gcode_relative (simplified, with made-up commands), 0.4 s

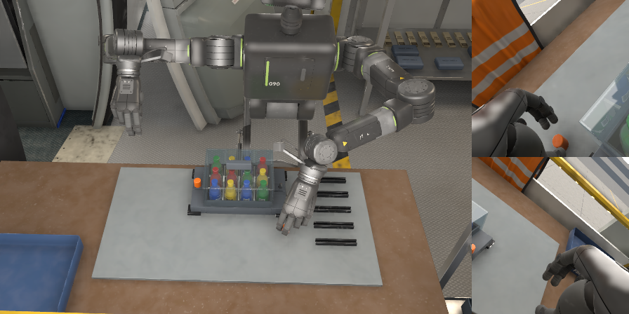R 401 -431 211, 5 1 -100, 100 0 5, 34, tips 14 22 124, 24 72 126, 6 72 126, -10 41 66, -22 39 59. L 597 -19 53, 1 -13 -99, -94 35 -6, 34, tips 15 -22 124, 24 -71 125, 6 -71 125, -10 -40 66, -22 -39 60. Base. Camera 1336 -131 1087, -69 -2 -73, -3 100 0

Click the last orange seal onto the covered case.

T1 G91 G1 X-0.8 Y1.4 Z1.0 A0.0 B0.0 C0.0 S34.5
T2 G91 G1 X-1.1 Y1.6 Z0.5 A0.0 B0.0 C0.0 S33.8
